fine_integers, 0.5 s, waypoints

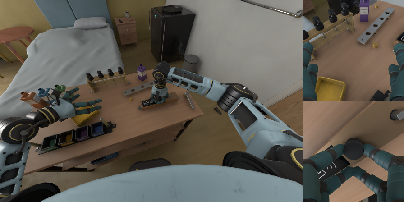R 478 -105 54, 0 0 -100, -47 -88 0, 21, tips 19 -18 130, 19 19 131, -19 5 126, -19 -6 127. L 440 247 192, 76 -47 -44, -56 -82 -9, 112, tips 19 66 131, 19 -66 131, -19 -66 131, -19 66 131. Base. Camera 124 -9 568, 57 -8 -82, -14 -99 0
47827,-10518,5444,-30472,7606,-19,2080,1877,-1810,13049,1857,1890,13100,-1857,479,12633,-1857,-596,12650,44001,24697,19167,23485,-7929,15056,11170,1857,6612,13103,1857,-6616,13100,-1857,-6616,13100,-1857,6615,13100,0,0,0

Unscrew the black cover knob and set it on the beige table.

48330,-12853,5500,-28579,-13072,25,637,1873,131,12261,1857,-1111,11599,-1857,-951,11735,-1857,862,11818,44013,24649,19172,23490,-7937,15058,11170,1857,6612,13103,1857,-6616,13100,-1857,-6616,13100,-1857,6615,13100,21,37,-4
